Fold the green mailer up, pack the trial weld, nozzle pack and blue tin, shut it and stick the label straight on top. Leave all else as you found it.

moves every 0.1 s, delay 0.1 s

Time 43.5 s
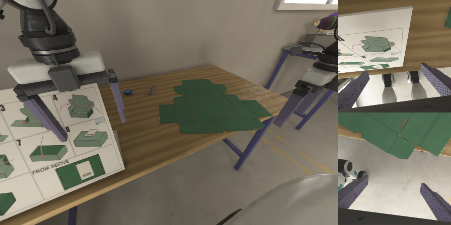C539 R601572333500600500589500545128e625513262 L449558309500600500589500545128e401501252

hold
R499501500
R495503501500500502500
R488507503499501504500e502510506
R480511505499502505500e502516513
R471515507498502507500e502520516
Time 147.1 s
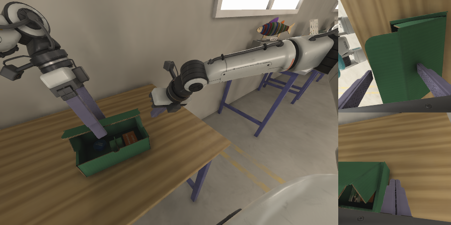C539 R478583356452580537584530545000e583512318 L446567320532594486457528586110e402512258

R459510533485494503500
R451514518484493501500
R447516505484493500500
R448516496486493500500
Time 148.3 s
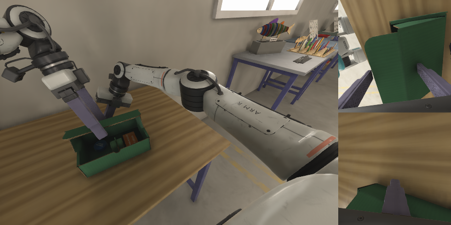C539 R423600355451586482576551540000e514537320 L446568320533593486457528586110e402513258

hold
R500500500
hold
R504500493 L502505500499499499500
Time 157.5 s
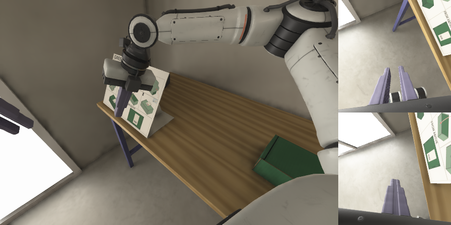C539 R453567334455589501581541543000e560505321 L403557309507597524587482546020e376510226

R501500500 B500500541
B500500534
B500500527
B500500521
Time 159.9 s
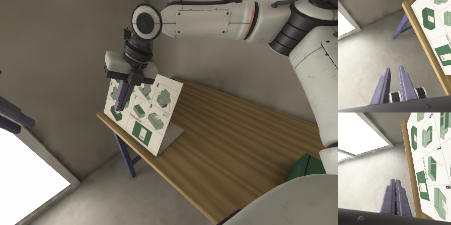C539 R455559338452588506577538552010e560504322 L403557310507597523587483546020e376510224

R521458545520488504500
R524465550521488504500
R526470553521488503505
R528476555521489502500e521509498
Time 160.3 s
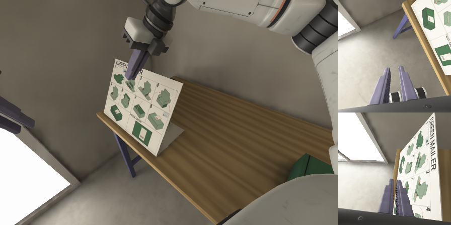C539 R464541357444580522562523575013e570503319 L403557310507597524587482546020e376510224

R529480556521489502503e520510498
R530486556522489501500e518513499
R530492557522490500503e516516500
R530499557523491500500e515519501
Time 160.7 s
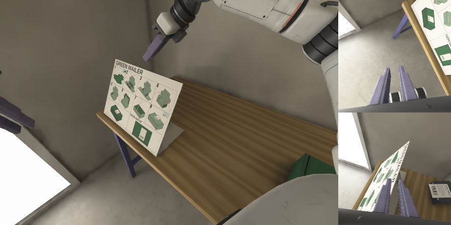C539 R476534379439571534550501587016e579508318 L403557310507597524587483546020e376510225

R530508557523491500504e514522501
R527519554523492499500
R523529550524493498500
R518539544524493498500
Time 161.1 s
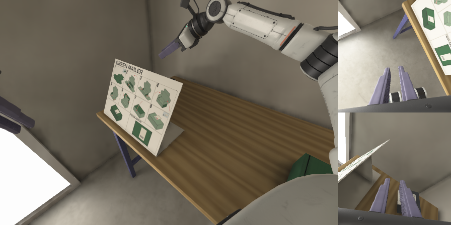C539 R490539406433556549535466587023e584518319 L403557310507597524587483546020e376510224

R514546538524493498500
R509552531524494497500
R503555525523495497503e499538501
R499553519522496497500e496540500
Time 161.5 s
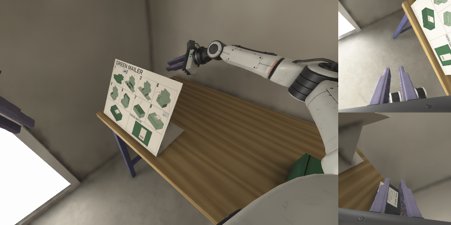C539 R496560422430540559525436573023e587533320 L403557310507597524587483546020e376510224

R497550515521497497500
R495547511520498497500
R495545509518499497500
R496542508517499496500
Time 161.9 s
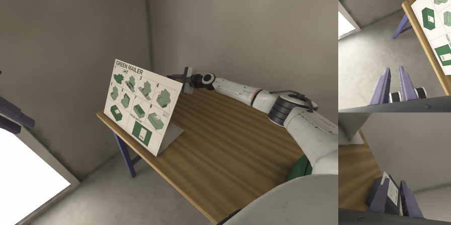C539 R495579428429526565519418554026e583554320 L403557310507597523587483546020e376510224

R499529505512500497500
R501512502
hold
hold
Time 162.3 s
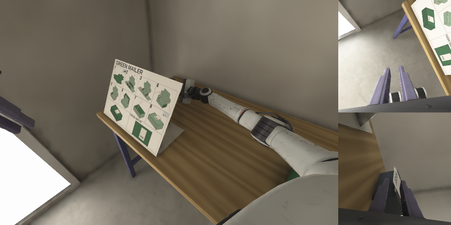C539 R495592430429518568515409539026e575571316 L403557310507597523587483546020e376510224

hold
hold
hold
R499499499
hold
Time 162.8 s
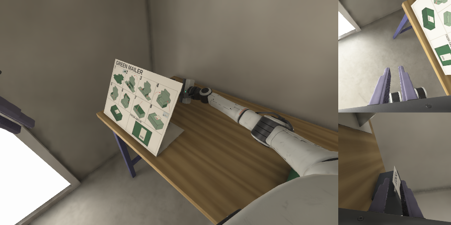C539 R495592430429518568515409539026e575571317 L403557310507597523587483546020e376510225

hold
hold
R492501511
R483503521
R479504520
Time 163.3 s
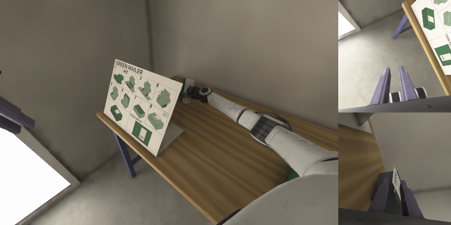C539 R493591432429518568515409539026e572571318 L403557310507597524587483546020e376510225

R483502516500500500495
R491498510
R497496504
R501497501
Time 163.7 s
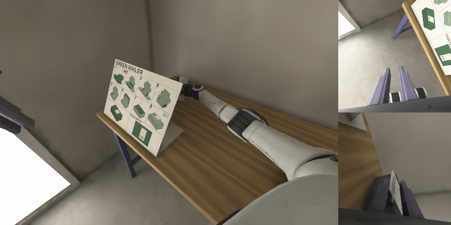C539 R486592439429518568515409539026e556569322 L403557310507597523587483546020e376510225

hold
hold
R500500500500500500478
hold
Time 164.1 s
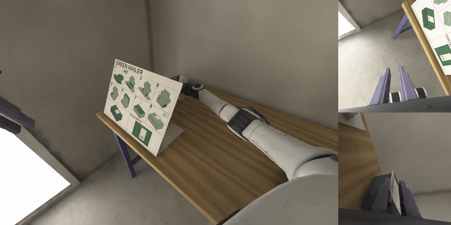C539 R486591439429518568515409539021e557568322 L403557310507597523587483546020e376510225

hold
hold
R500499500
hold
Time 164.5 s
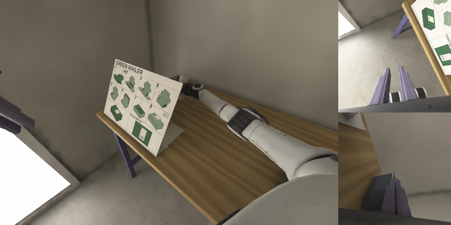C539 R487591439429518568515409539000e557568322 L403557310507597523587483546020e376510225

R500499500
hold
hold
hold
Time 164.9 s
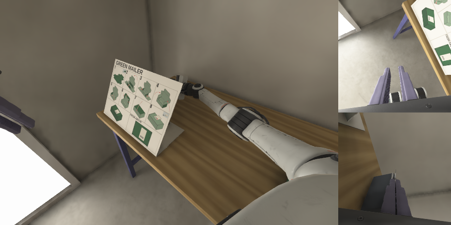C539 R486591439429518568515409539000e557568322 L403557310507597523587483546020e376510225

R501500499500500500526
R503501497
R510504490e524505495
R517505485500501500500
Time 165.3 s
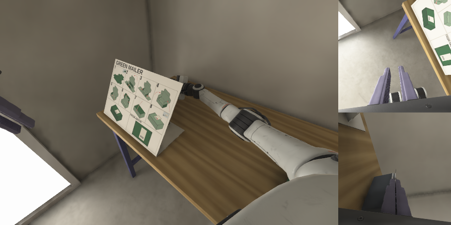C539 R487591438429518568515409539000e558569322 L403557310507597523587483546020e376510225

R520504492
R518500502500502500500
R511499504
hold
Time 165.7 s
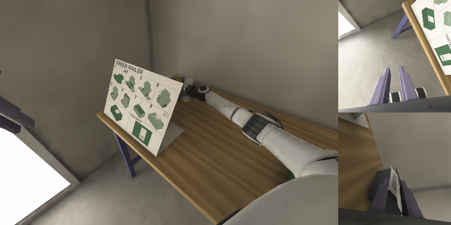C539 R495592436431518570516409539026e569571319 L403557310507597523587482546020e376510224

hold
R499500500
hold
hold
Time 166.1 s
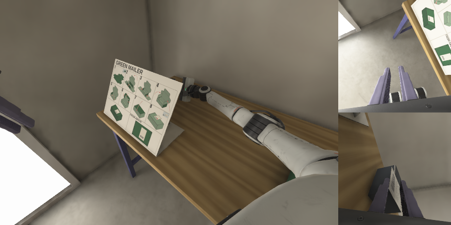C539 R496592436431518570516409539026e569571319 L403557310507597523587483546020e376510225

hold
R499501496500498500500
R498501493500497500496
R499499496
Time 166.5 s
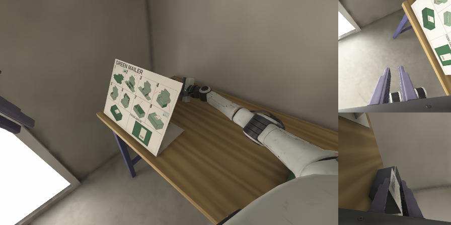C539 R495592434430518569515409539026e569571319 L403557310507597523587483546020e376510225

R501496500
hold
hold
R500500500
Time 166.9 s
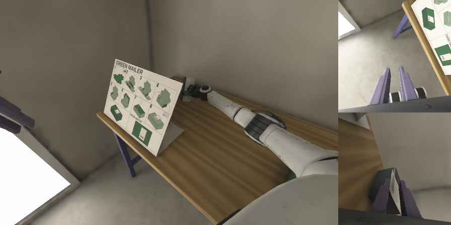C539 R495591434429518568515409539022e570570318 L403557310507597523587483546020e376510225

R500499500500500500478
hold
hold
hold
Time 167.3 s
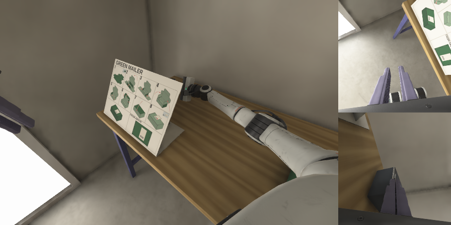C539 R495591434429518568515409539000e571570318 L403557310507597523587483546020e376510224

R500500500
hold
hold
hold
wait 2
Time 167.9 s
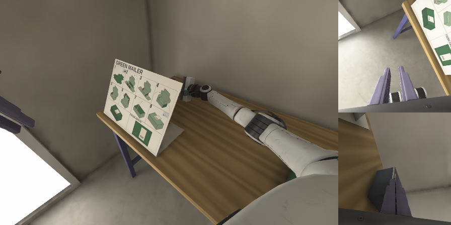C539 R495591434429518568515409539000e570570319 L403557310507597523587483546020e376510225

hold
hold
R500489499
R500478498
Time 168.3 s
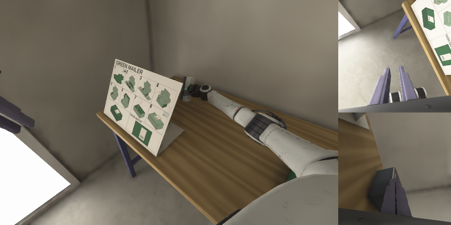C539 R495591434429518568515409539000e570570319 L403557310507597523587483546020e376510225

R499470497
R500465496e517475505
R504461491e525470502
R510460482500499500500e535467495
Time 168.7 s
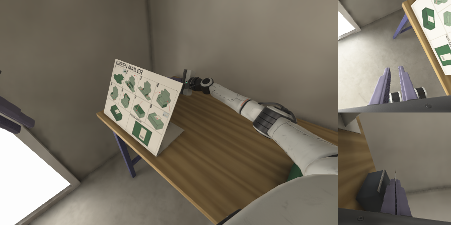C539 R495579433429518568515409539000e577563320 L403557310507597523587483546020e376510224

R516466468
R521474459
R521478458
R519478461
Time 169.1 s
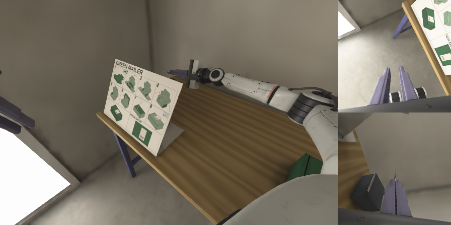C539 R502564421429518568515409539000e595548315 L403557310507597523587483546020e376510225

R513483472
R504492487
hold
hold
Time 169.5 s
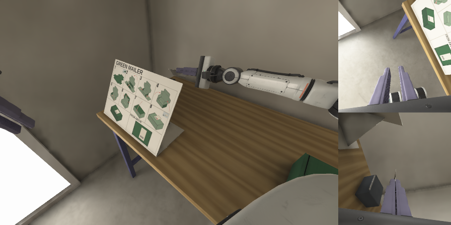C539 R508557409429518568515409539000e606539307 L403557310507597523587483546020e376510225

hold
hold
hold
R500499500
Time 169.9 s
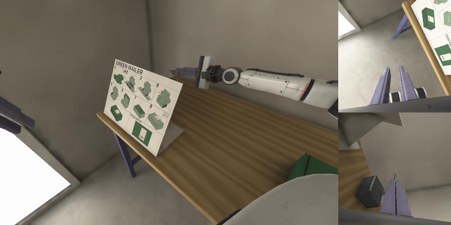C539 R508557409429518568515409539000e605539307 L403557310507597523587483546020e376510225

hold
hold
hold
B498500497
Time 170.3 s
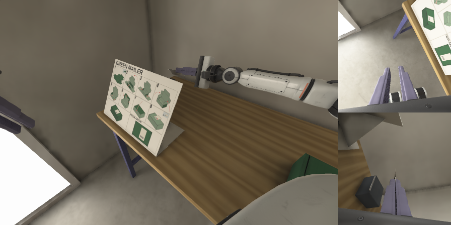C539 R508557409429518568515409539000e605539307 L403557310507597523587483546020e376510225

B496500488
B492500476
R502500500 B488500464
L502500500 B485501454
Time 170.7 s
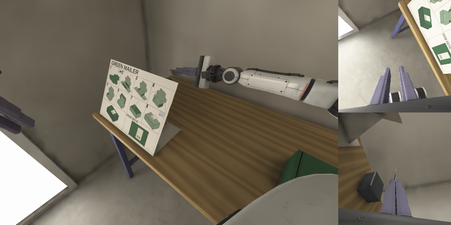C539 R508557409429518568515409539000e606538307 L403557310507597523587482546020e376510224

B482501445
R500500499 L500500501 B479501437
R501500499 B477501431
L501499500 B476502426
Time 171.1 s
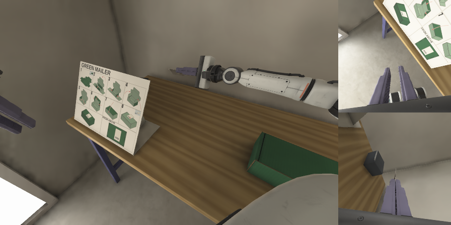C539 R508557409429518568515409539000e606539307 L403557310507597523587483546020e376510225

R500500499499501500500 B476502424
B476502424
L500500500 B476502426
B477502430
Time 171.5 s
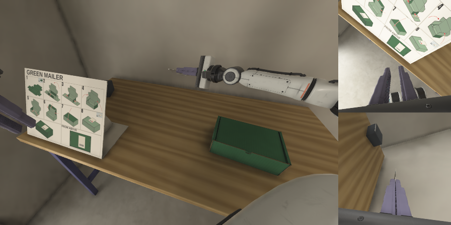C539 R508557409429518568515409540000e606538306 L403557310507597523587483546020e376510225

R499499500 B479501435
R499500501500500500500 B482501442
R499501501 B484501450
B487500460
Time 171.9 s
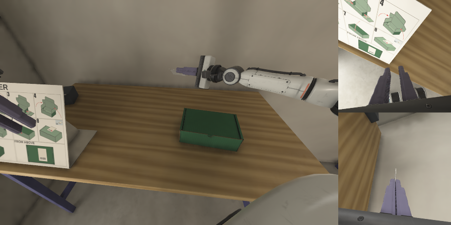C539 R508557409429518568515409540000e606538307 L403557310507597523587483546020e376510225

R499500500 L499500499 B491500472
B495500484
R497500501 L498501499 B498500493
B500500492
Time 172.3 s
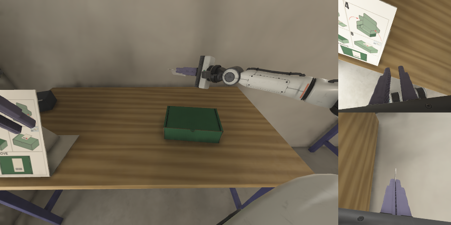C539 R508557409429518568515409540000e606538307 L403557310507597523587483546020e376510225

B500500482
R502501500 L501500501 B500500469
R503500500 B500500458
L501499501 B500500448
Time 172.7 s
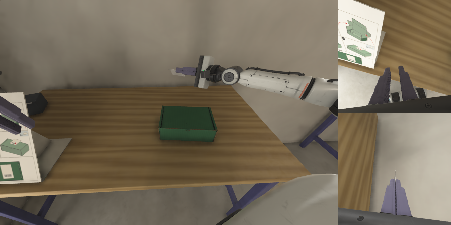C539 R508557409429518568515409540000e607538305 L403557310507597524587482546020e376511226

B500500440
L501500501 B500500433
R501500499 B500500429
B500500425
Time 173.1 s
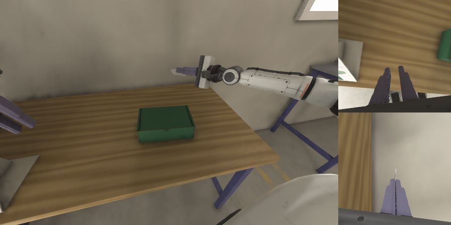C539 R508557409429518568515409540000e606538307 L403557310507597523587483546020e376510225

B500500424
R500501500 B500500424
B500500427
B500500431
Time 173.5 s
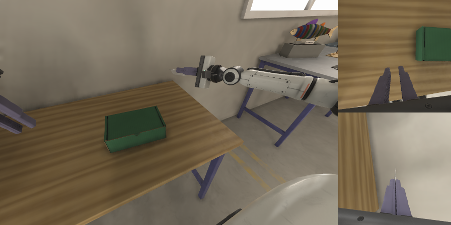C539 R508557409429518568515409540000e606538307 L403557310507597523587483546020e376510225

B500500436
R499500500 B500500444
B500500453
L499500499 B500500463
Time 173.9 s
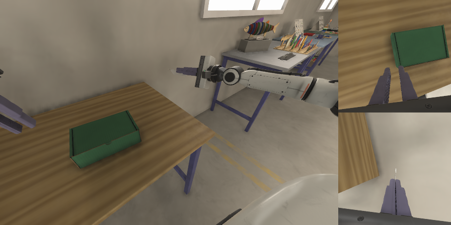C539 R508557409429518568515409540000e606538307 L403557310507597523587483546020e376510225

R499499500 B500500474
B500500486
R498500501 L499500499
hold
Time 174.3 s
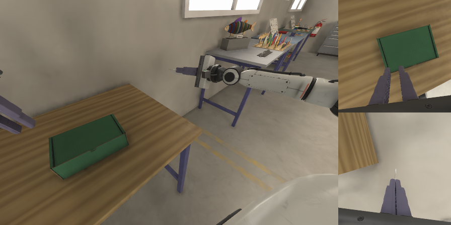C539 R508557409429518568515410540000e606538307 L403557310507597523587483546020e376510225

hold
R501500500
hold
hold
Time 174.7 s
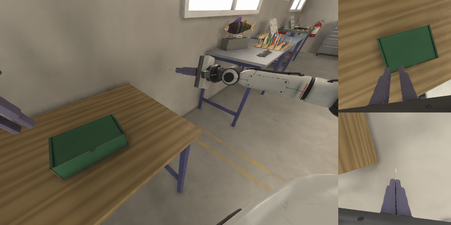C539 R508557409429518568515409540000e605538307 L403557310507597524587483546020e376511225

hold
R480505481498494496500
R460509463496487493500
R452509456496485493500
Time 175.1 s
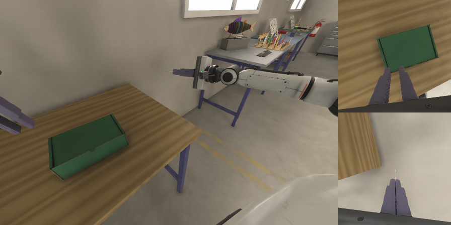C539 R501559403426522563509410542000e605538307 L403557310507597523587483546020e376511224

R452509455496484494500
R453507455497483495500
R453506455497483496500e484500513
R453504455498483498500e481500514
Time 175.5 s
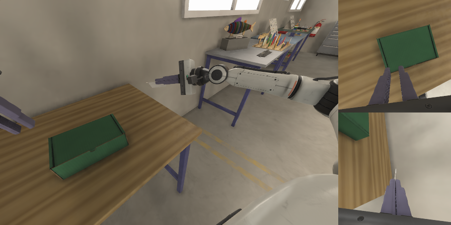C539 R483562386416531545492412547000e600539312 L403557310507597523587483546020e376511225

R453502454498482499500
R453503454498482500500
R454502455499483502500
R454502455500483503500e470513514
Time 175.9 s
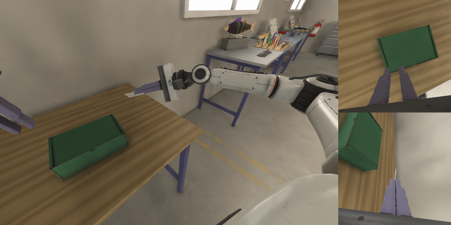C539 R459563364407534517477414545000e591541318 L403557310507597523587483546020e376510225

R454502456500483504500
R455503456499484505500
R457507456499484507500
R461517460500485509500e463539501
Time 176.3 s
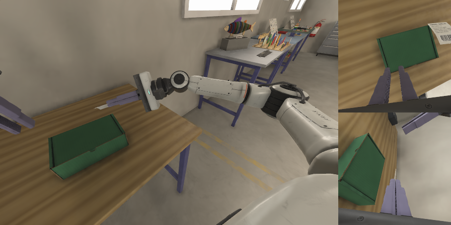C539 R439565345404528493472412539000e576548324 L403557310507597523587483546020e376510225

R467525467500486509500e466542495
R481517481500492506500
hold
R501500500
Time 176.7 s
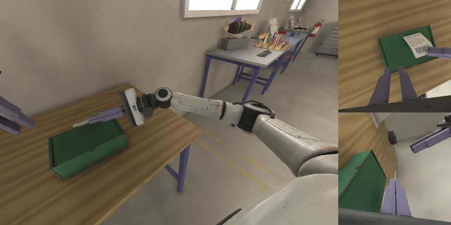C539 R427572333404518477475410535000e563564323 L403557310507597523587483546020e376510224

hold
hold
hold
hold
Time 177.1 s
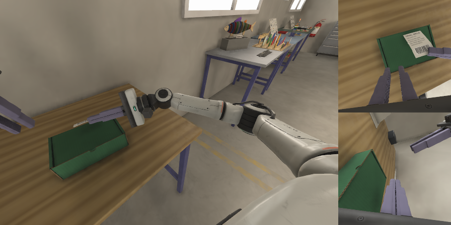C539 R427572333404518478475410535000e563564323 L403557310507597523587483546020e376510225

R500500501
hold
hold
hold
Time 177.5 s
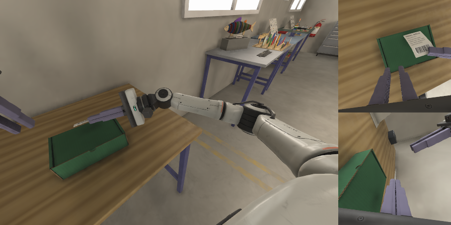C539 R427572333404518478475409535000e563564323 L403557310507597523587483546020e376510225

R500510500500499500500 L509515516498498502503
R500519499 L519530532496496504506
R503522497 L524534540495495504500
R505518494 L523531541496494504508
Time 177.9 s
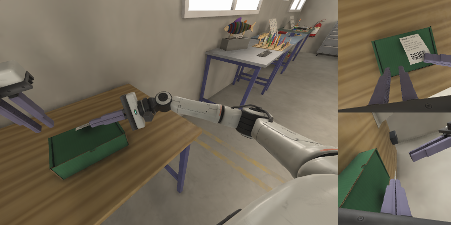C539 R428578333404518477475410534000e562567322 L408566318503598519586488550020e380511233

R505516492 L522531540496494505500
R505517494 L521534537496495505500
R504518496e503508495 L516539527497496505500
R502517497e501506496 L510542515499497504500
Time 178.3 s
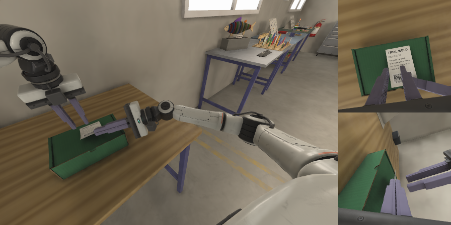C539 R429584330404518477475410534000e564572319 L417578333495599513582496557028e395515254

R501511498 L504536506500498502500
R500503499500500500513 L502526501
R500499499 L501513500
R499494499
